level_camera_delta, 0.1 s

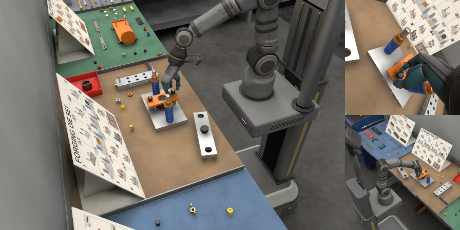R -36 732 916, 15 98 11, -80 19 -57, 16, tips 13 20 104, 13 60 106, 5 36 62. Base. Camera 825, -4 69 73, 100 5 0

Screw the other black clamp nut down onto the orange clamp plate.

R499499500499425500501t500500500i500500500m500500500 B500500500
